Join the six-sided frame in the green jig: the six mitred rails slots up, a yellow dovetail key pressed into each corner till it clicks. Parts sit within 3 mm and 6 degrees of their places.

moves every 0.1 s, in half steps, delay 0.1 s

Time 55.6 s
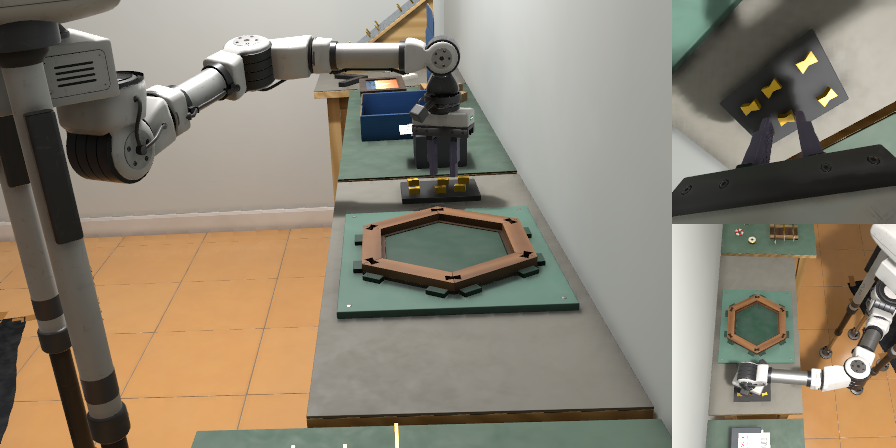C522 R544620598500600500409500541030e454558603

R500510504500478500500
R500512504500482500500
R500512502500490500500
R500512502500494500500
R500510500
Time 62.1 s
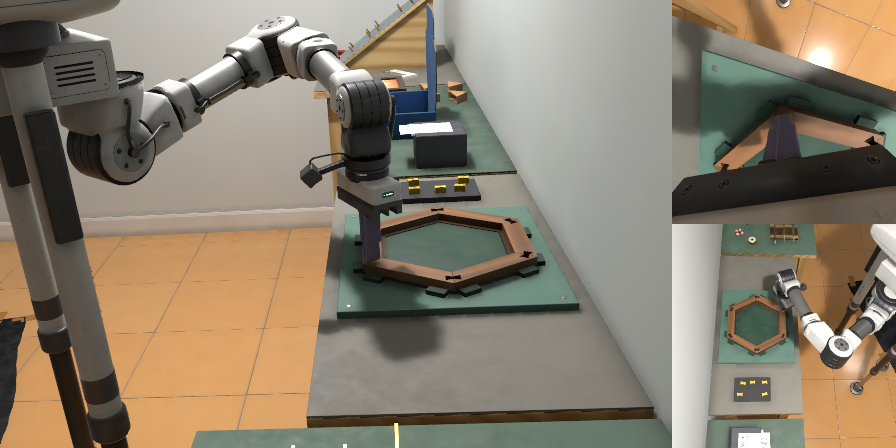C522 R505620504499600500453499588000e470550586

R500514500
R500518500
R500518500
R500520500
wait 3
R502502500
R502488504500502502530
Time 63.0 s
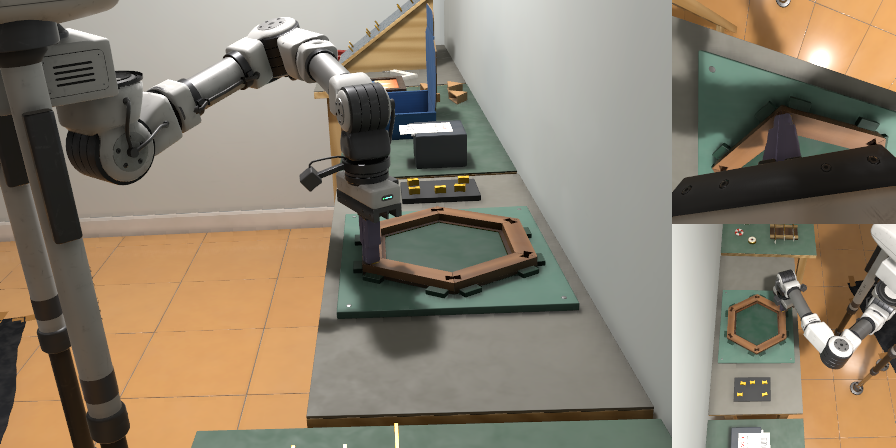C522 R505620504499600500453499588000e470550586

R508476525500514500500
R511470549500530500500
R520480582498548500500
R528492609498560500500
R532498626500568500500
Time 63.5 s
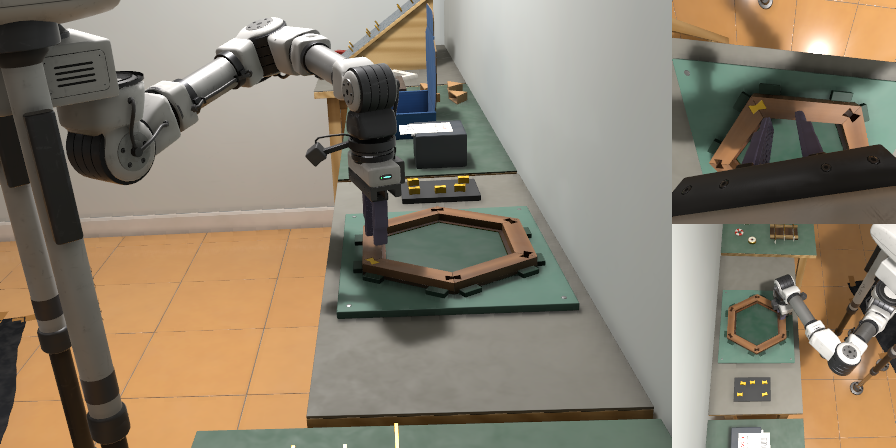C522 R509615520499600499482500598030e460552596

R532500628500570500500
R532502626500572498500
R532504628500572498500
R532502628502572498500
R532502628502572500500
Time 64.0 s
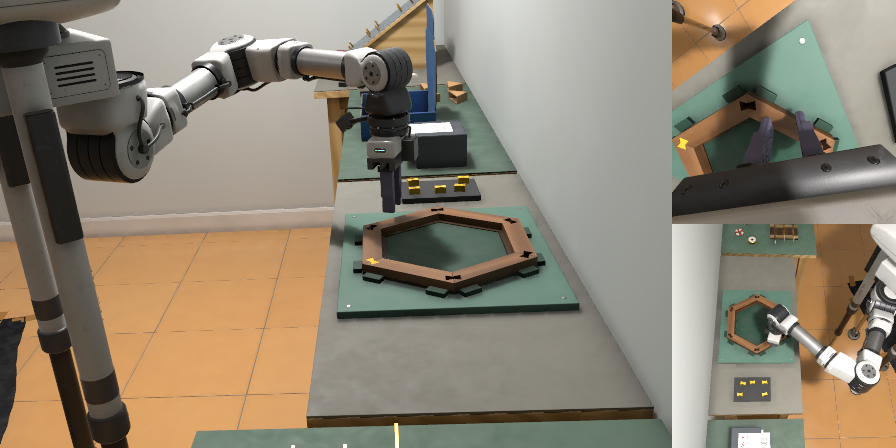C522 R517615553499600499544501590030e445559608

R532502626502572500500
R532502626500572500500
R530502626500570500500
R530502622500568498500
R526506605500560498500
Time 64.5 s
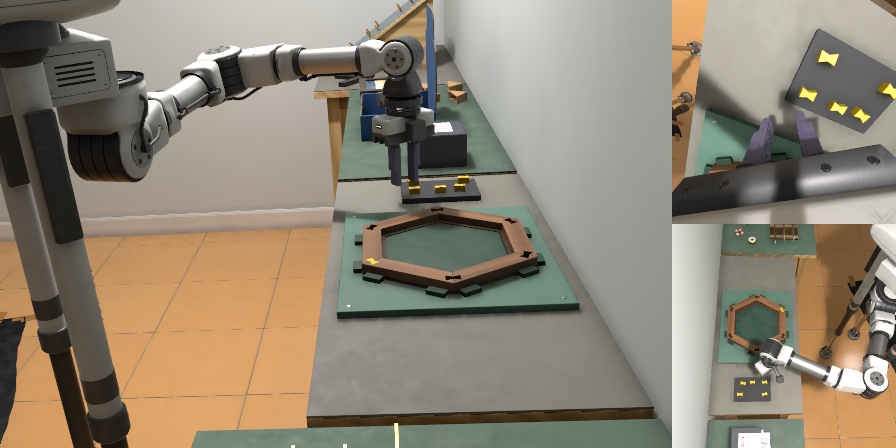C522 R525616585499600499588501547030e439564611

R523510589502552498500
R518514564502540500500
R512516541500528500500
R506514521500516500500
R503510508
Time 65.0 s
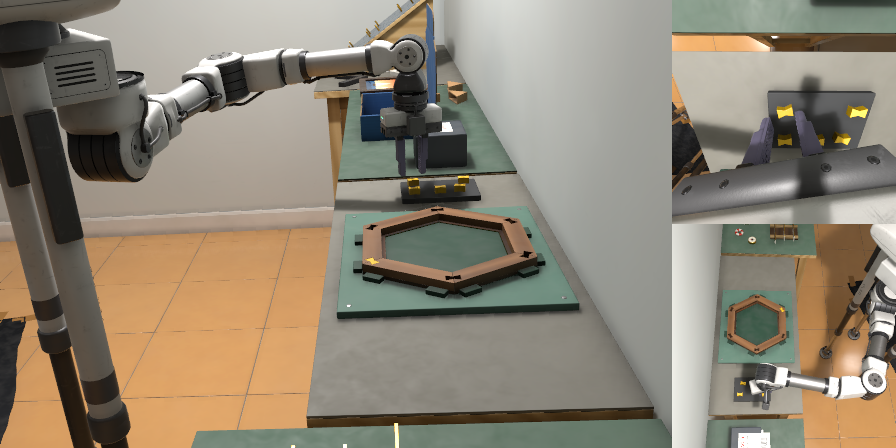C522 R529619601499600499598501517030e440567611

R502504502
hold
hold
R500502500
R500508498
R500512498500502498500
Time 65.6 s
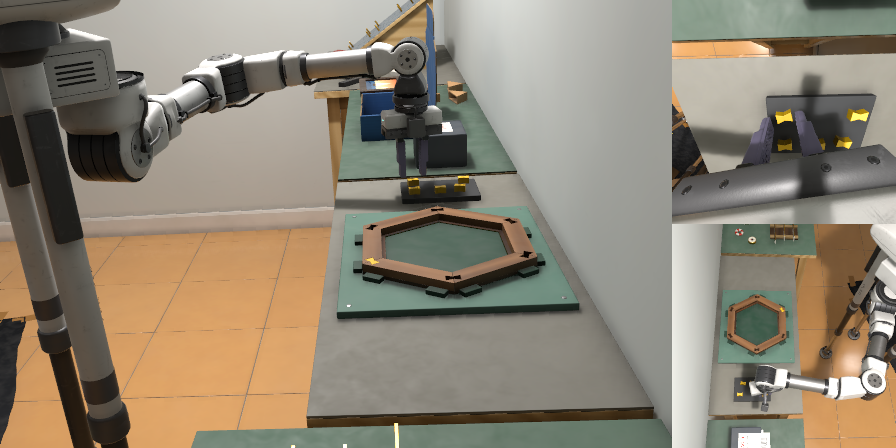C522 R529620601499600500599501517030e440567611

R500512498
R500512500502502500500
R500512500
R500508500
R500504500
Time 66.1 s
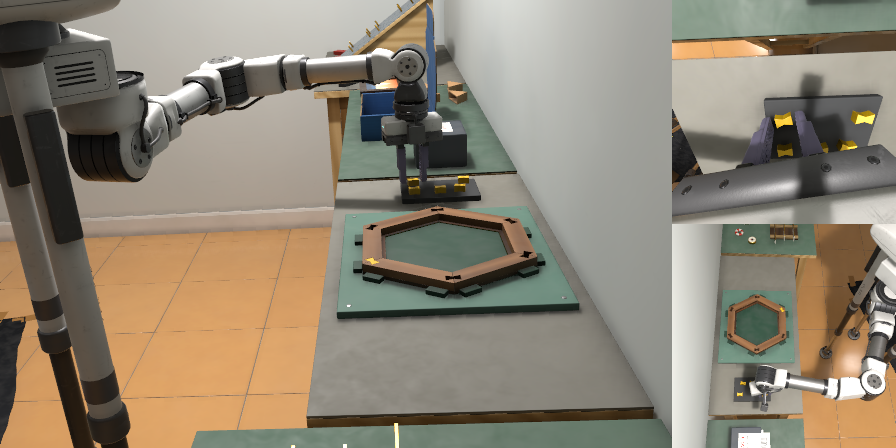C522 R529623601499600500599501515030e440568611

R500502500500500500480
hold
R500500500
hold
hold
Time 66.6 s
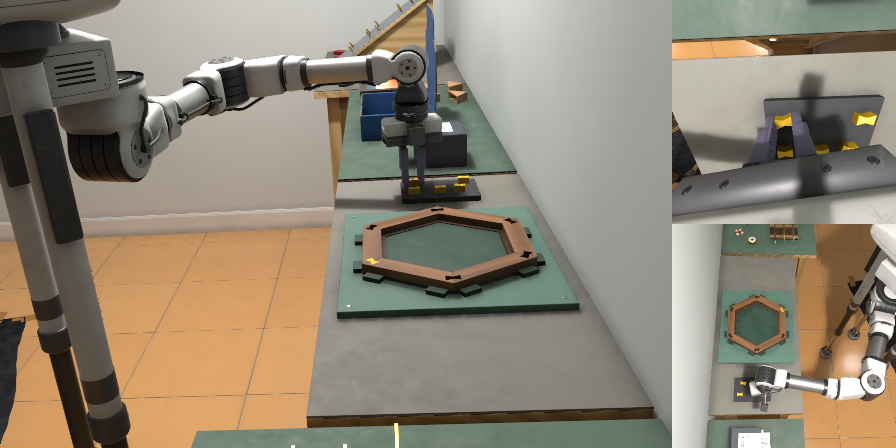C522 R529623601499600500599501515020e440569611

hold
R500484500
R498468496500498500500
R492456481500490500500
R484454458500480500500
R473464425500468500500e488486503
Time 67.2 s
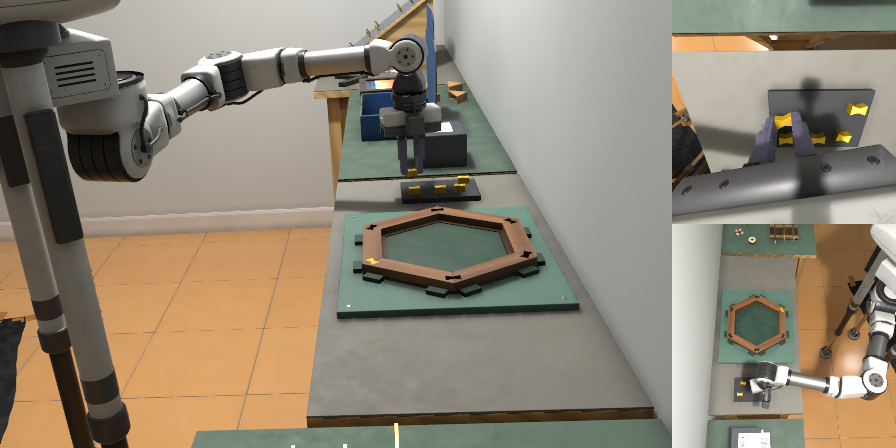C522 R527616597500600501597500522020e439564611

R464482400498460500500
R459496385498456500500
R457500383498454502500
R457502381500456502500
R459502381500456500500
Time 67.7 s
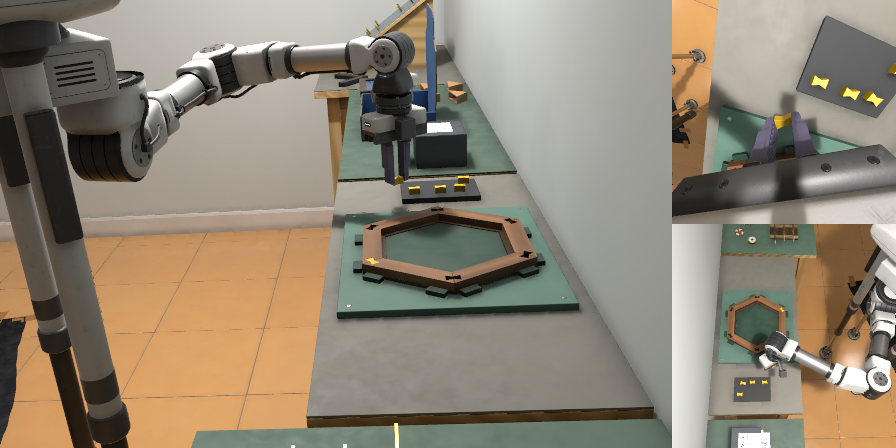C522 R517613568499600500582500557020e438562611

R461502386498456500500
R462502394498458500500
R467504408498466502500
R473504425498472502500
R479504446498478500500
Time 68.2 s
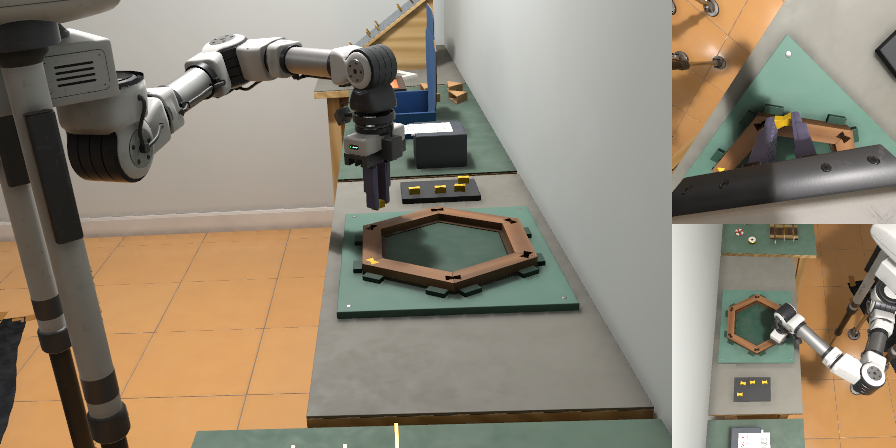C522 R508614543499600500559501581020e445558607

R486506460500484500500
R492506477500492500500
R497504490
hold
hold
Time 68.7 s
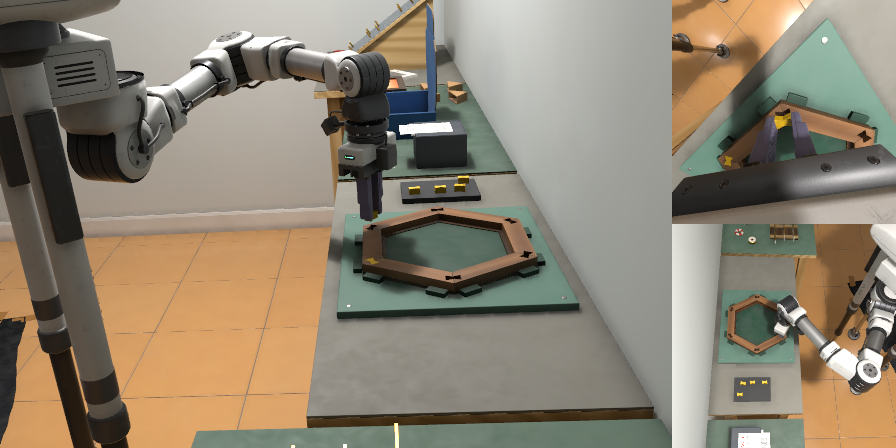C522 R506615537499600500553500585020e447557606

hold
R502510498
R502516496500500502500
R500518498
R500516500
R500514500
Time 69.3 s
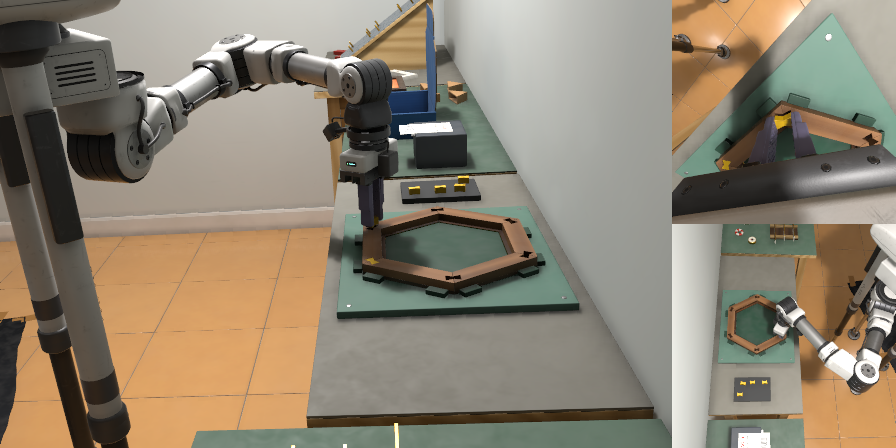C522 R506618537499600500553501585020e448558606

R500512500
hold
R500502500
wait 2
R500502500500500500510
R500502500500500500507
hold
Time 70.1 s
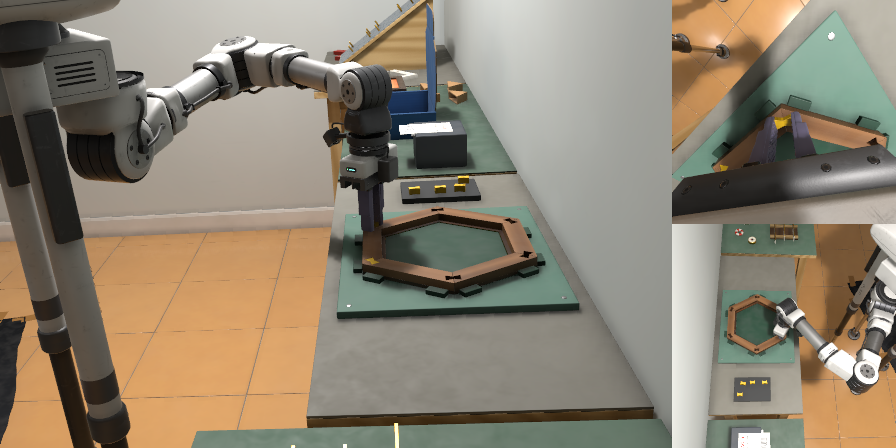C522 R506620537499600500553501585020e448559606

hold
hold
hold
R500498500
R500490500
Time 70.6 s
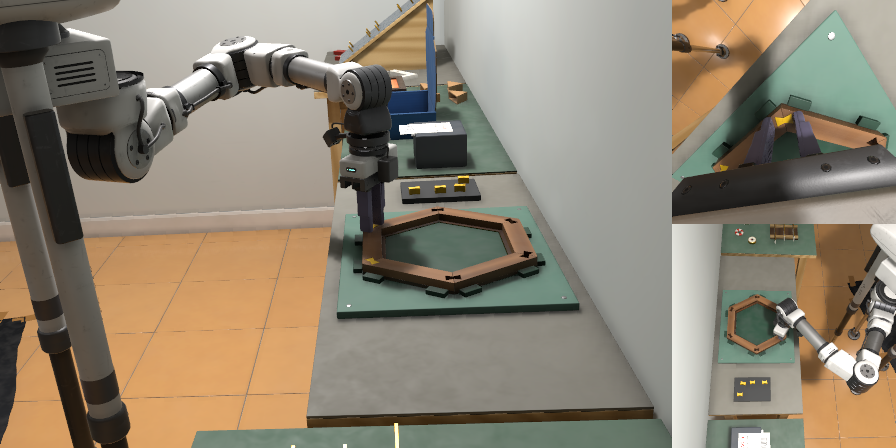C522 R506620537499600500553501585027e448559606

R500488500500500500473
R500492500
hold
hold
R500504500e502508500
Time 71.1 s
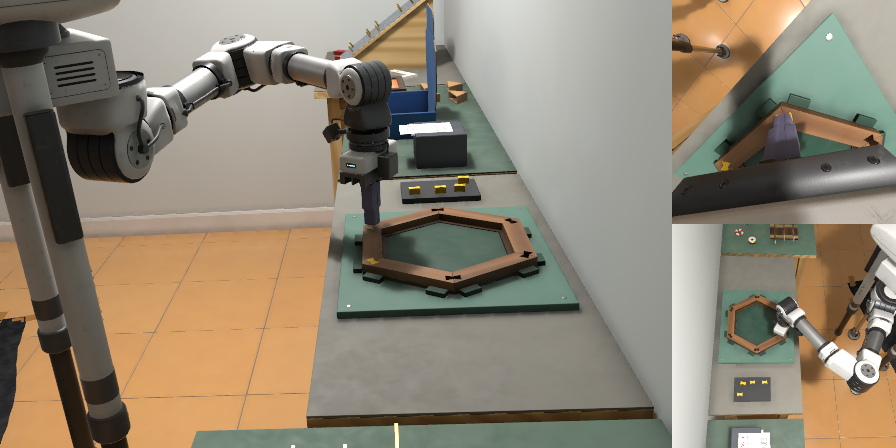C522 R506618537499600500553501585000e448558606

R500514500e504516500
R500520500e504516500
R500518500e502508500
R500518500
R500522500
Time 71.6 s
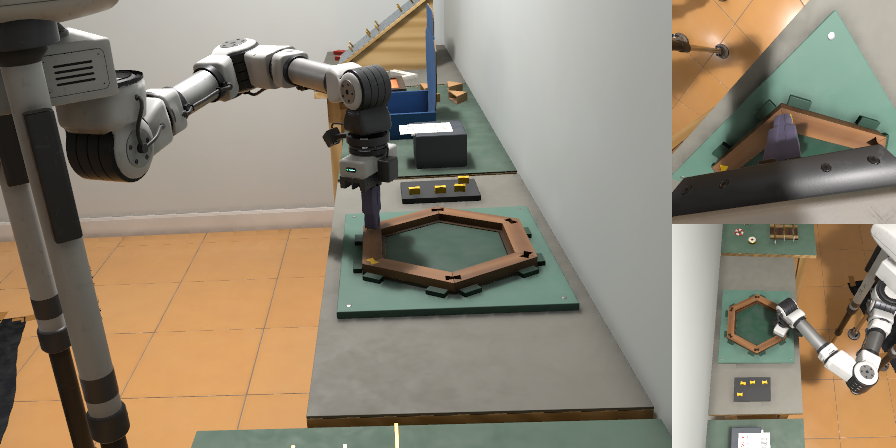C522 R506620537499600500553500585000e448560606

R500524500
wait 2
R500508500
R502492504500502502530
R508480521500512500500
R518470542500524500500
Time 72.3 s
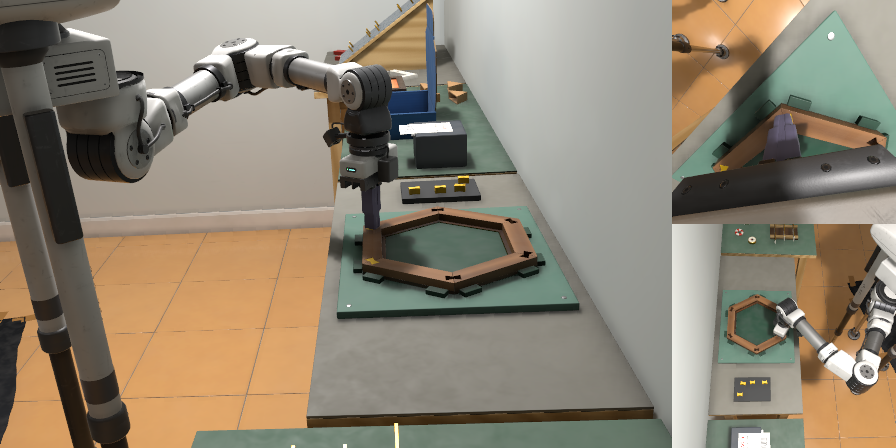C522 R507619537498600500554501584000e448559606

R533478574500540500500
R545488599500554500500
R549498615500560500500
R549500617500562500500
R549502613500562500500
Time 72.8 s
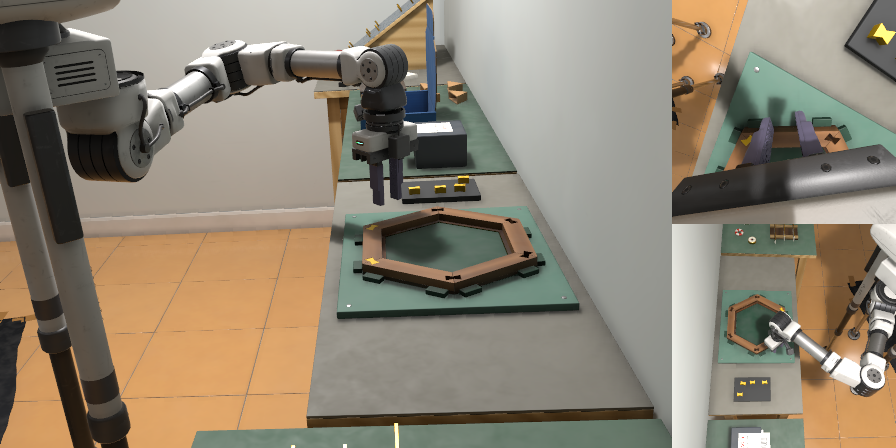C522 R516615560499600500584501555030e441562610

R548504609500560498500
R541508596500552498500
R534510580502544498500
R527514555502532498500
R519516536502522500500
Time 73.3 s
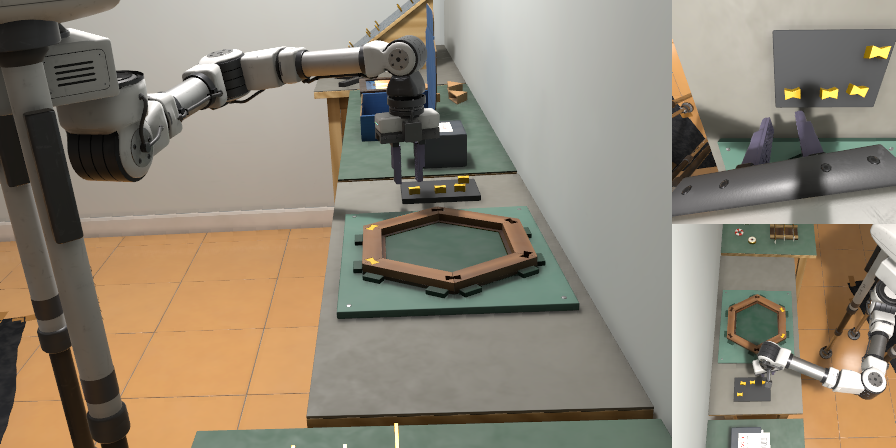C522 R527617585499600500599501512030e441566610

R508514519500512500500
R503510508
hold
hold
hold
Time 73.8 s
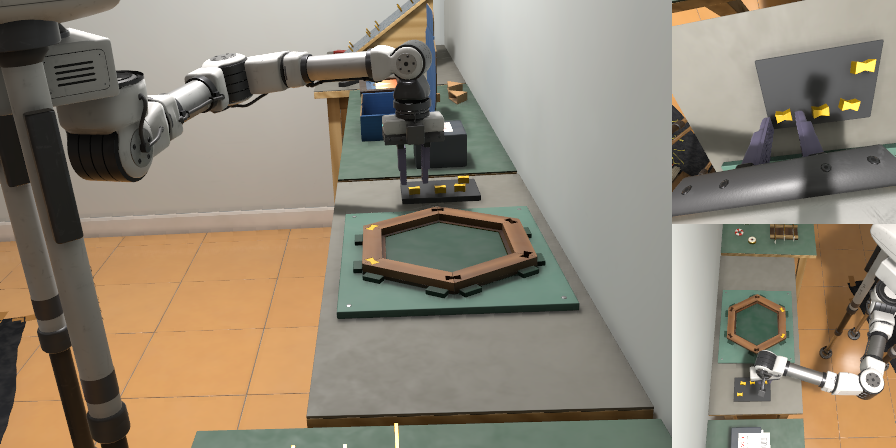C522 R529620588499600500600501504030e441567610

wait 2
R500504500
R500510500
R500514498
R500512498
R500512500
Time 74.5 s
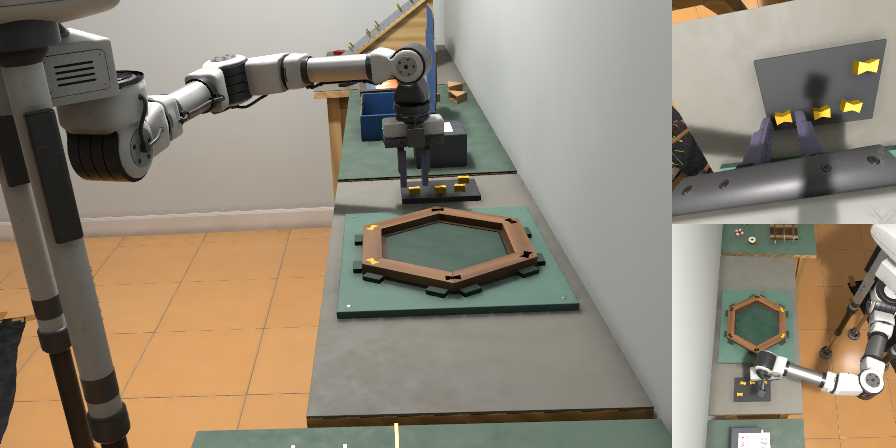C522 R529621588499600500600501504030e441568610

R500512502
hold
hold
R500500500500502500480
hold
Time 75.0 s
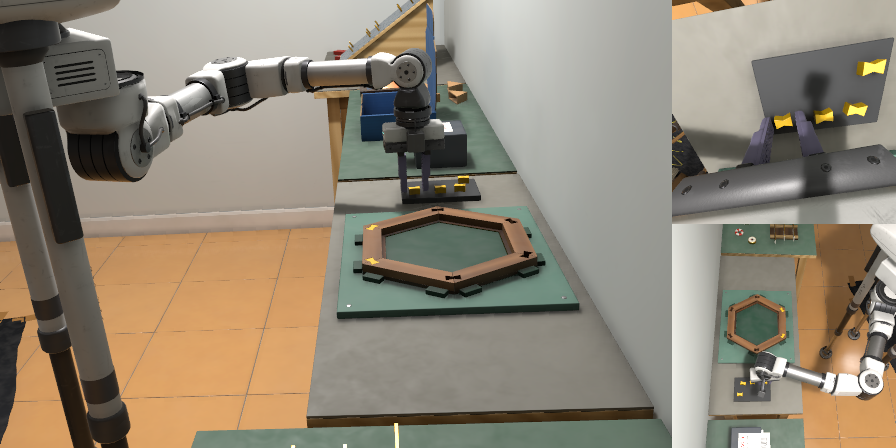C522 R529623588499600500600501504030e441569610

hold
hold
hold
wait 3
R500484500
R501466494
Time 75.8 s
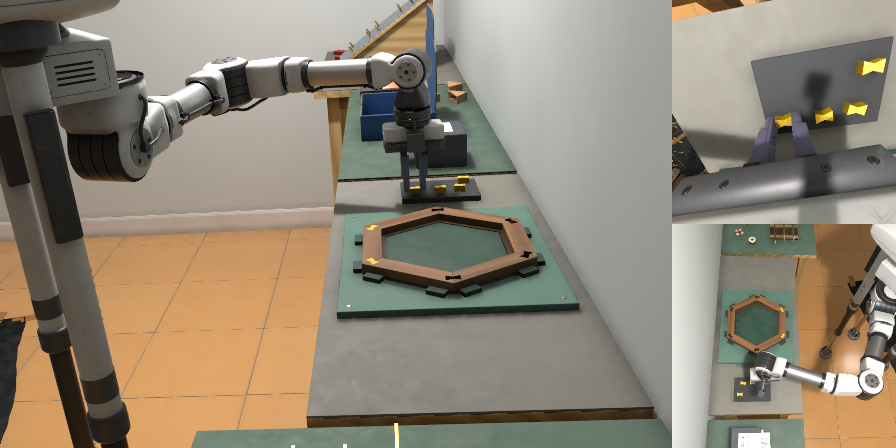C522 R529623588499600500600501504020e441568610

R505454464500502500500
R513454431500504500500
R520470401502506500500
R523488388500506500500e555496471
R521502391500506500500e555502469
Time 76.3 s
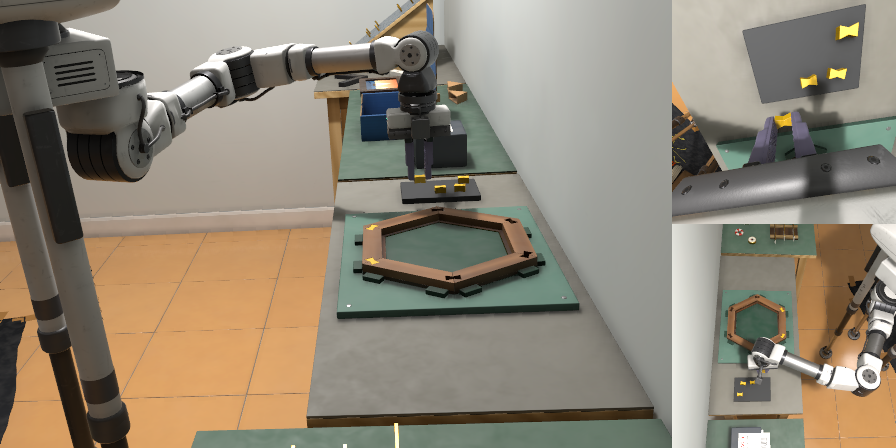C522 R531614573499600501600501501020e450563606

R517506407500506500500e549504471
R513506431
R511506451498504500500
R507506473
R503504486
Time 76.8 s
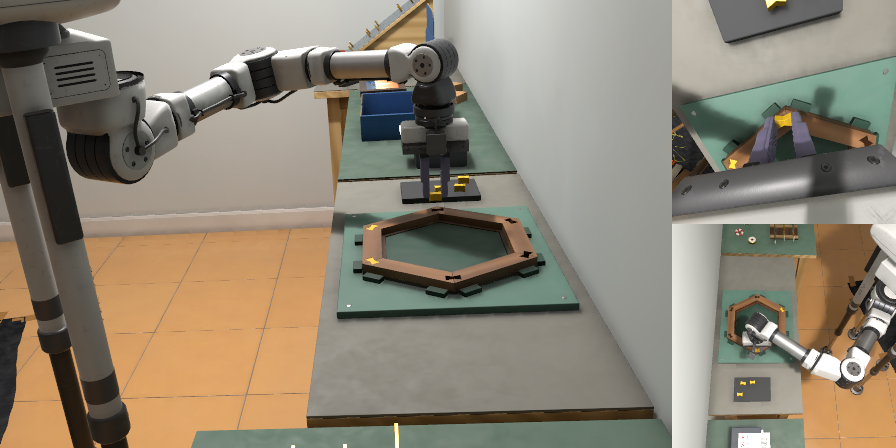C522 R535615554499600500600501496020e459564600

R500502496
hold
hold
hold
R500508500
R502516500
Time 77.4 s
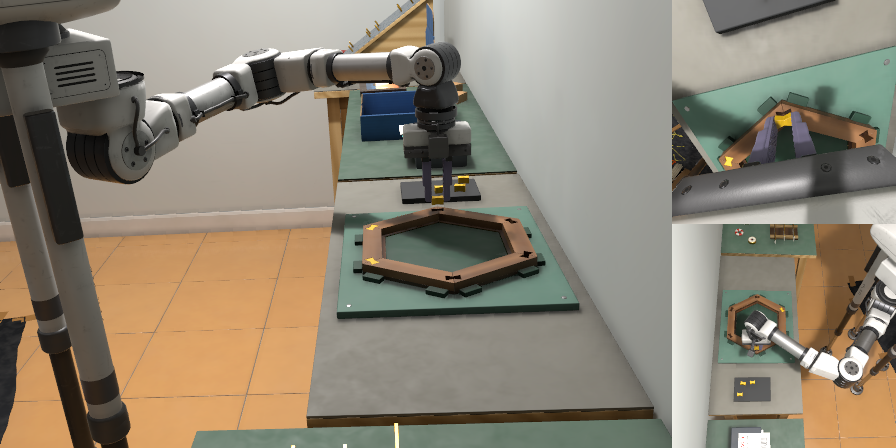C522 R535615553499600500600501496020e459564600

R502518500
R500516498
R500514498
R500512500
hold
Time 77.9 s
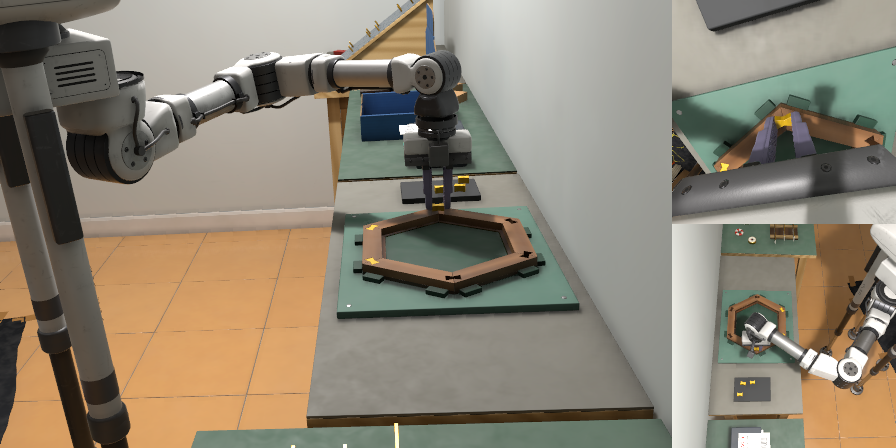C522 R536620552499600500600501496020e459566600

R500502500
R500502500
hold
R500502500500498500510
R500502500500498500507
R500502500500500500500
hold
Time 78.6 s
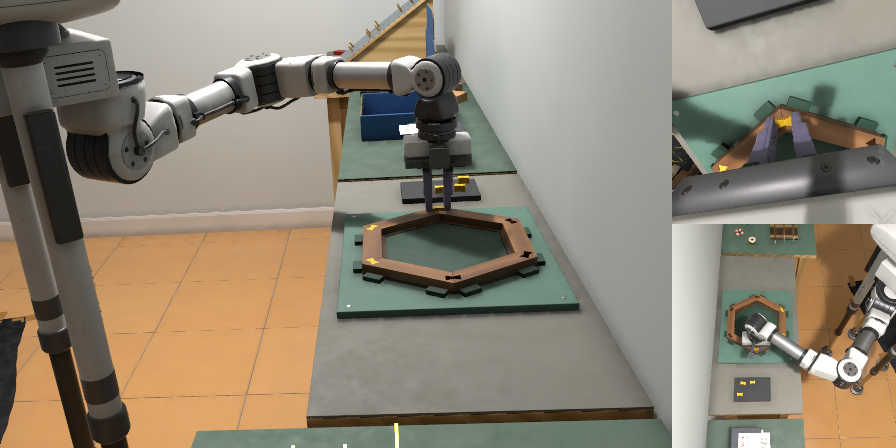C522 R536620552500600500600501497020e459566600

hold
hold
R500500500
R500494500
R500488500500500500473
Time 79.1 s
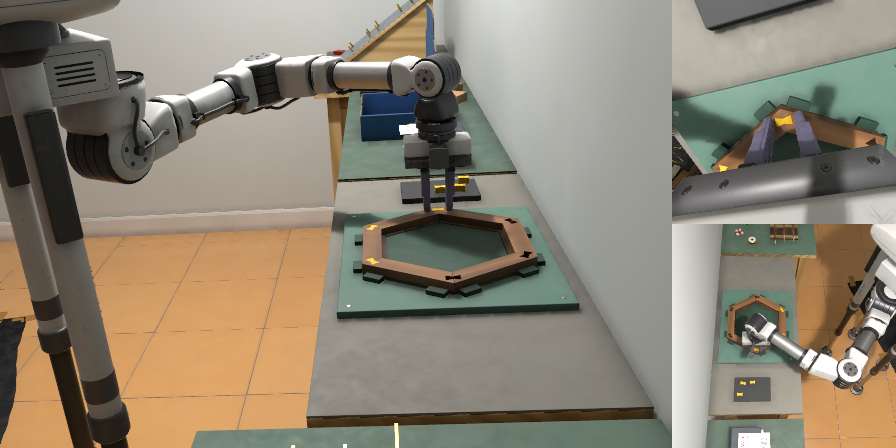C522 R536620552499600500600501497027e459566600

hold
hold
hold
hold
R500508500
R500516500
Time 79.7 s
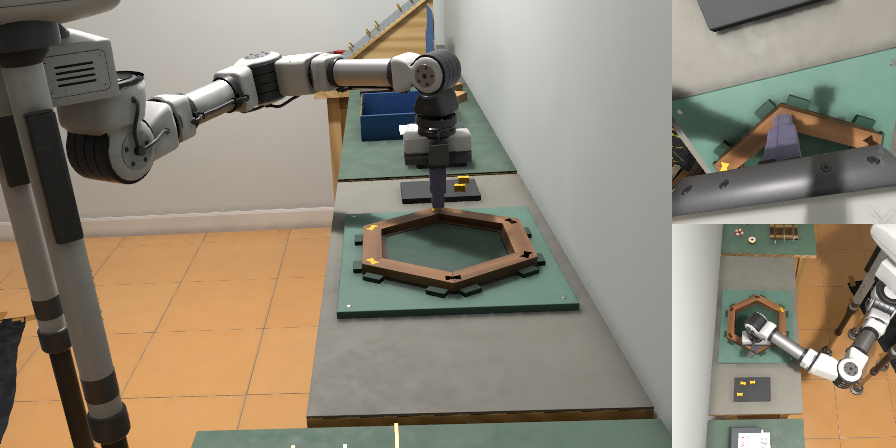C522 R536619552500600500600500497000e459566600

R500520500
R500520500
R500524500
R500528500
hold
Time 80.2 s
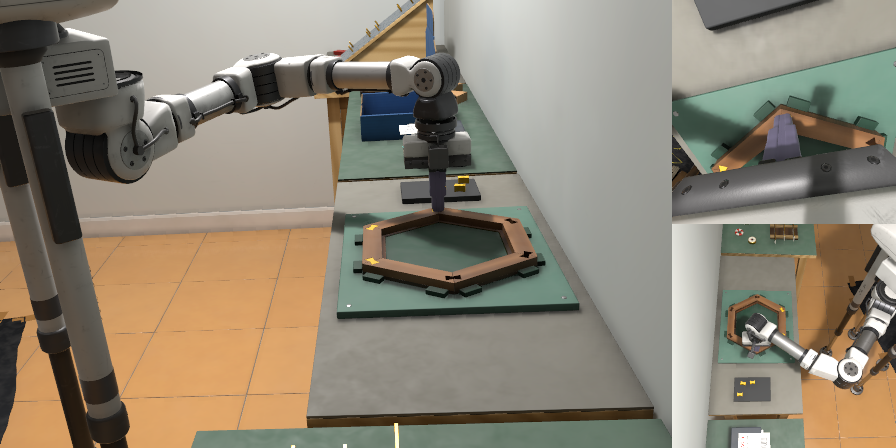C522 R536620552500600500600500497000e459567600

hold
R500512500
R501494506500500502530
R506478537500498502500
R511466573500496500500
R514476604500494500500
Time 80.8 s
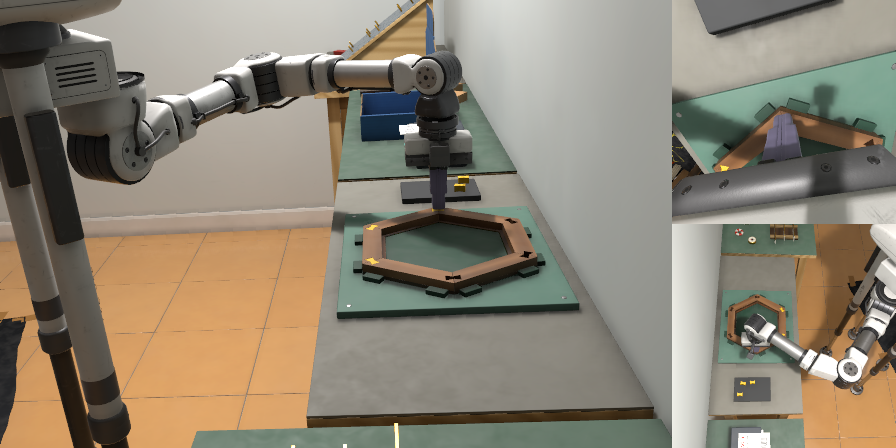C522 R537617557499600500600501498013e457565601

R517494614500494500500
R516506608
R513510592502496500500
R510514567
R508516545
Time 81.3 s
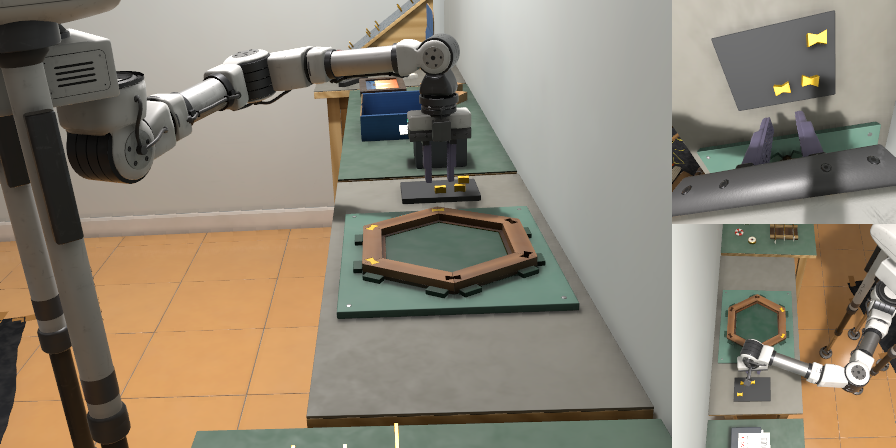C522 R540617583499600500600501502030e453565604

R504516524500498498500
R501512510
hold
hold
hold
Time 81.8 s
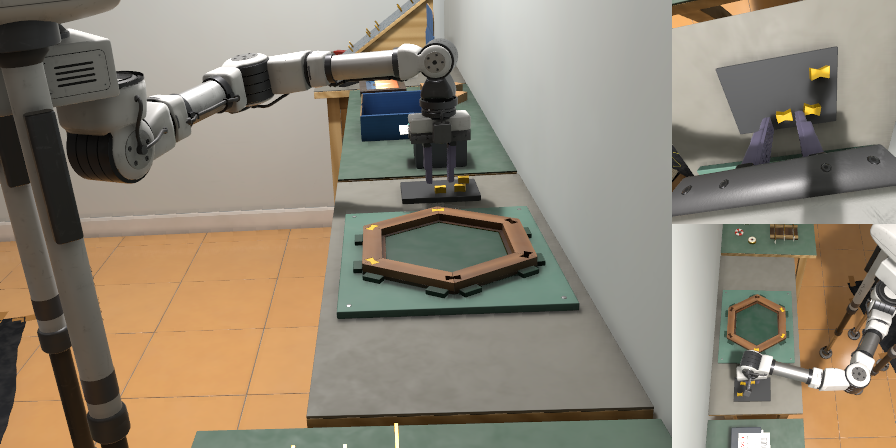C522 R541620588500600501600500503030e452567605

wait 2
R500504500
R500510500
R500514500500502500500
R500512500
R500512500
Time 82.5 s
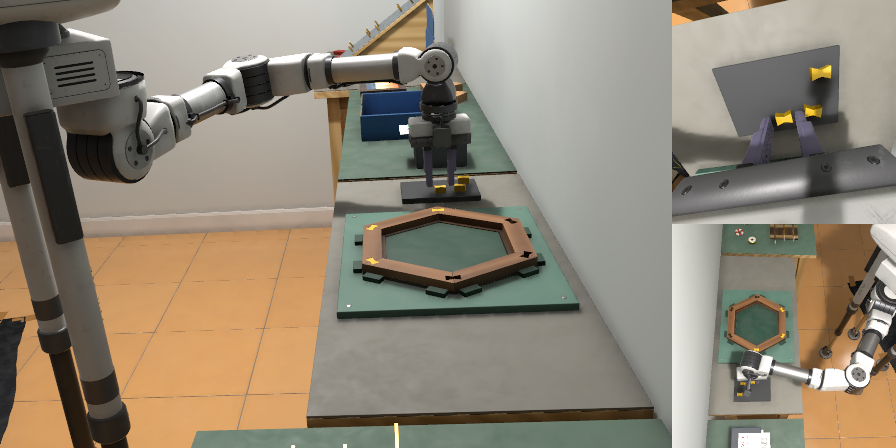C522 R541622588500600501600500502030e452568605

R500512500
hold
hold
R500500500500500500480
hold
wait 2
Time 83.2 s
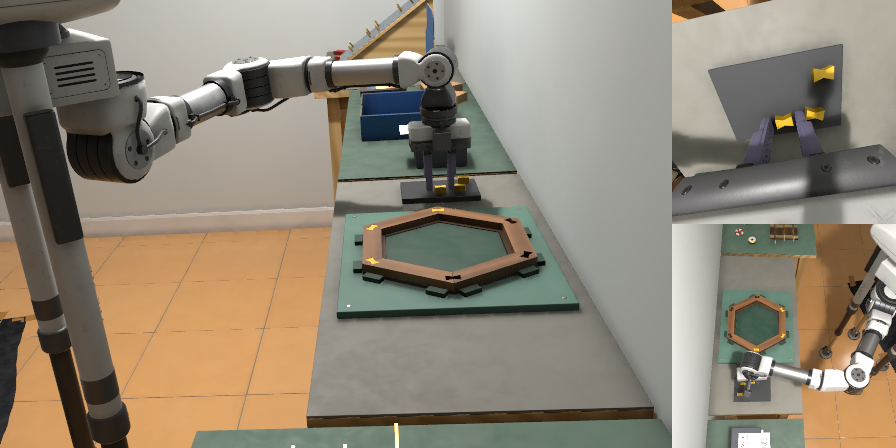C522 R541623588500600501600500502030e452568605

hold
hold
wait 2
R500484500
R501466494
R499452468
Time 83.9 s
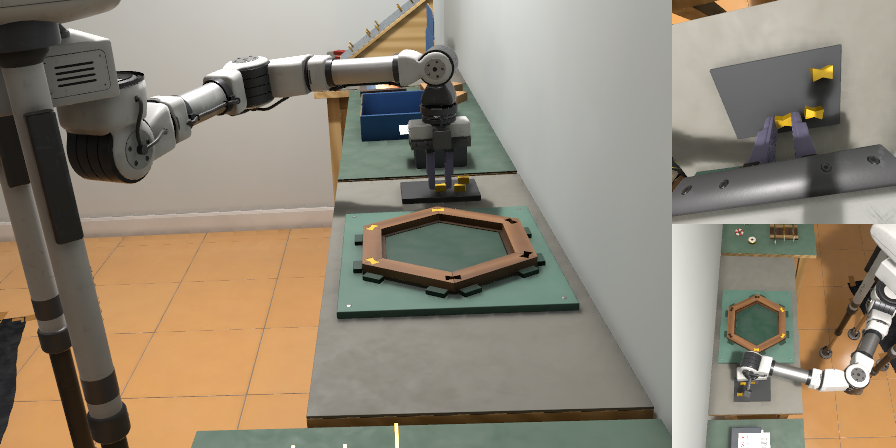C522 R541620588500600501600500502020e452567605

R494452435
R491468403500502502500
R491486383
R491498370500502500500e534502477
R491500370500502500500
